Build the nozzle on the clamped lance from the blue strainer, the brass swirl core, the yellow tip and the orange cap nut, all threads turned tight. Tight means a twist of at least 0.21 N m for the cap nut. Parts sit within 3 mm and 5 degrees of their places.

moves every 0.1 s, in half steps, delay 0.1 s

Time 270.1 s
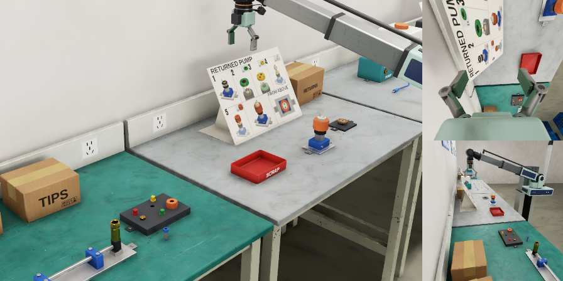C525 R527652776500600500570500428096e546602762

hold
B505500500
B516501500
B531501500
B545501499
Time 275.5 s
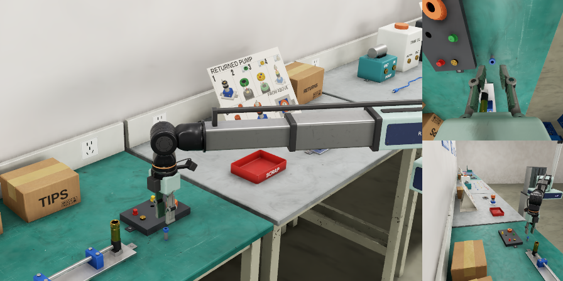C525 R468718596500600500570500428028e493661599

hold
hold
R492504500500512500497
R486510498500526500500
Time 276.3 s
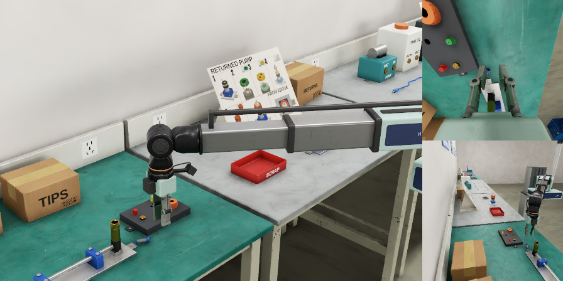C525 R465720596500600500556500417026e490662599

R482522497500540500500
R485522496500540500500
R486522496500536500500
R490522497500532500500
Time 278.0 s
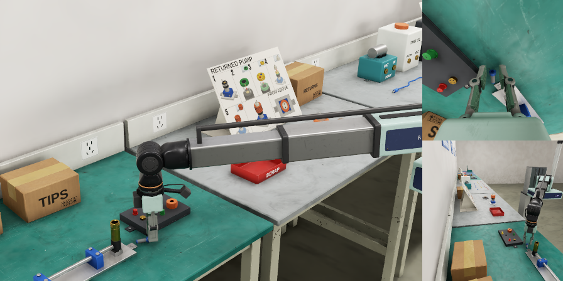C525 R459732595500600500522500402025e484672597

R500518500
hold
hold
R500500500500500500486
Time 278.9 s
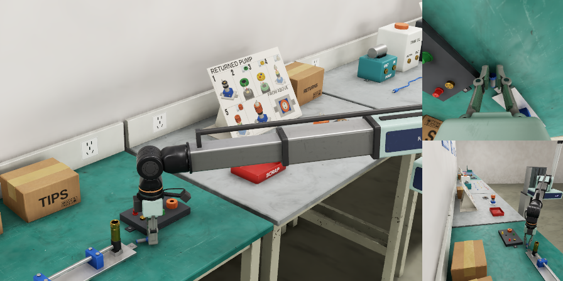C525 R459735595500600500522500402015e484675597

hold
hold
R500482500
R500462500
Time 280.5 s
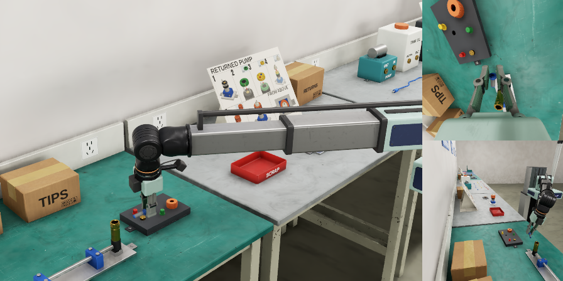C525 R457711594497596527553525419014e484657584

R491468494533464494500
R489468493533466492500
R488470492533466492500
R486470492533466492500
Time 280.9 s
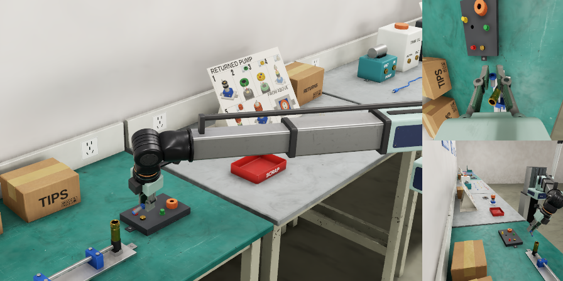C525 R456706593493589544569537438014e484655574

R487470488534466490500
R485470488536466491500
R485472488536468489500
R483474485536468489500
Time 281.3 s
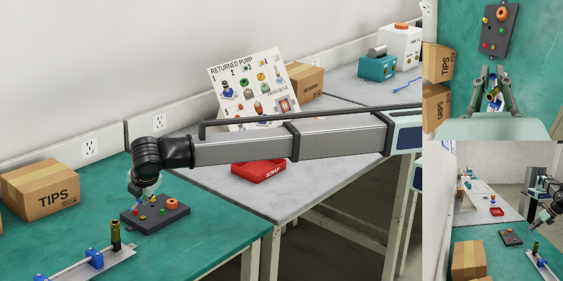C525 R453700591486578561583543464014e485656563

R481476485537470487500
R479478484537470487500
R478480482537470487500
R478482482537472485500
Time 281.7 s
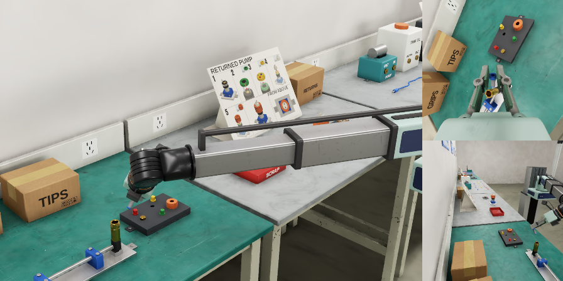C525 R450697588480567572590542486014e485658556

R479484480537472485500
R477486479539474486500
R477490479539474486500
R475492479539476486500
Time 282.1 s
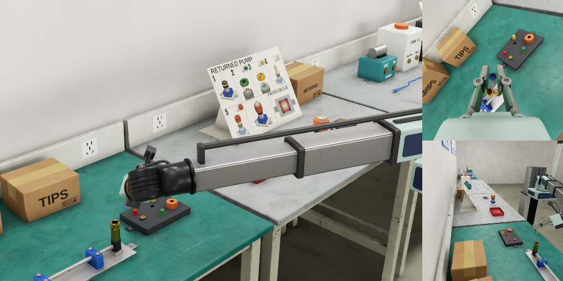C525 R447694585473552581594534509014e485663548

R475496477540476484500
R475498477542478484500
R477504477542480484500
R477508479542480484500
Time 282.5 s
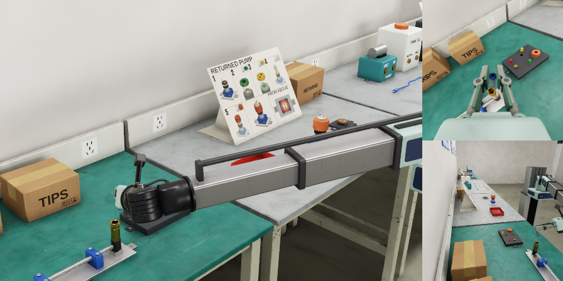C525 R442693581466535587594521528014e485670542

R479512480542482484500
R480516482542482484500
R483524485535486487500
R489526489525490492500
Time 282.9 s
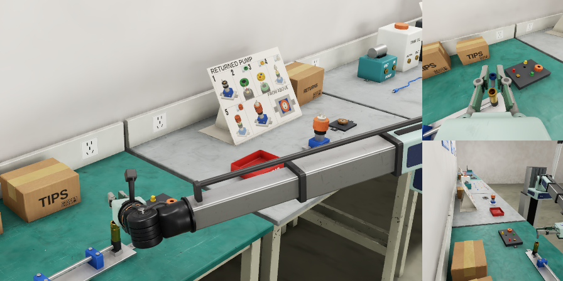C525 R439695578459517590591504541014e485681537

R494522492514494495500
hold
hold
hold
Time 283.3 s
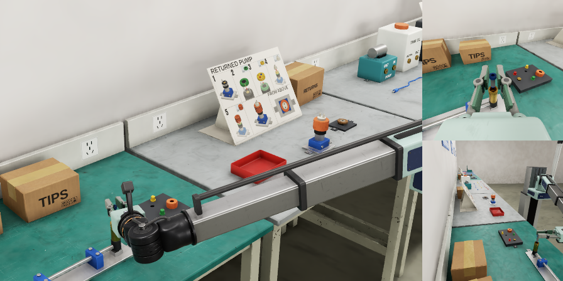C525 R438698577456511589590497544014e485689536

hold
hold
R499500502
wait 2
R500512500
R500524500
R500536500
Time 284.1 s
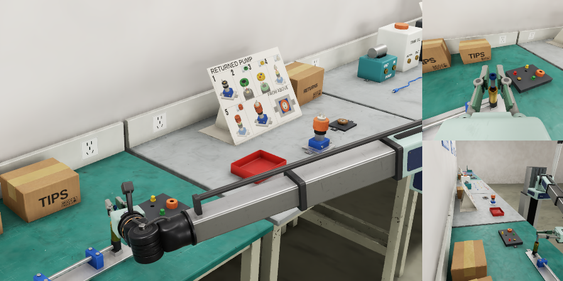C525 R438699577456511589590498544014e485689536

R500540500
R500540500
R500534500
R500526500
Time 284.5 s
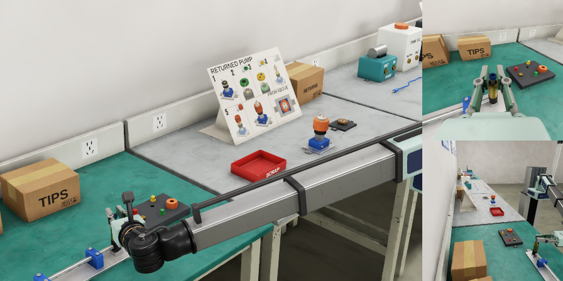C525 R437706577456511589590497544014e485695536

R500520500
R500512500
hold
hold
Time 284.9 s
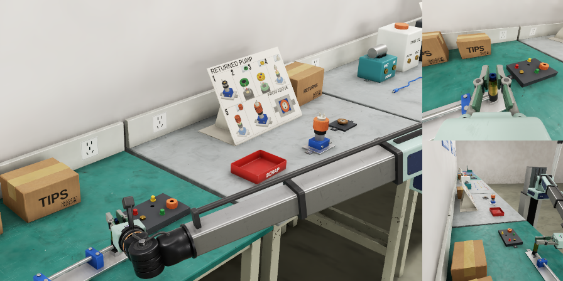C525 R438709577456511589590498544014e485698536

hold
R499504502500500500513
hold
hold
hold
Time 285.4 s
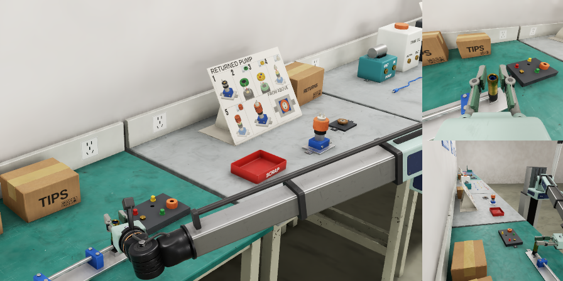C525 R437709577456511589590498544028e485698536

hold
hold
R500480500
R500462500
R501446502498502499500
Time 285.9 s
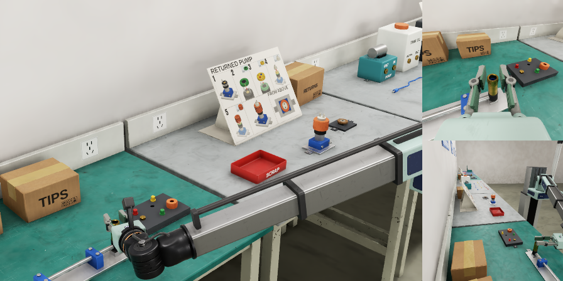C525 R437709577456511589590498544028e485698536

R504440507496504499500
R507444519485508494500
R511454528474514489500
R512466539465516484500
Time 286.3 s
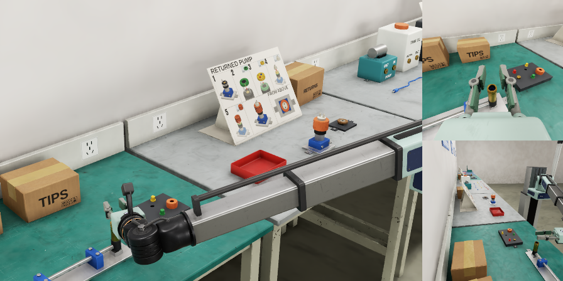C525 R438699579459516590591498542028e484684538

R515476543459518483500
R516486548459518485500
R517494550457518484500
R517502550459518485500
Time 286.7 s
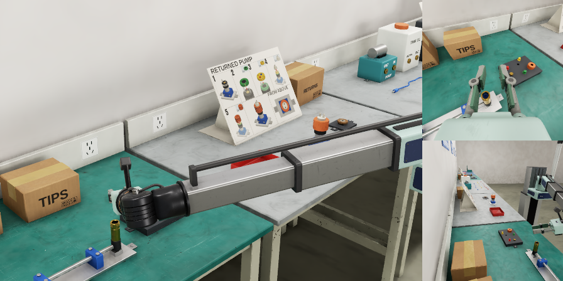C525 R440695585469536588594498534028e481672544

R517506550456516486500
R517510550456516486500
R517516550456514488500
R517520550455514490500
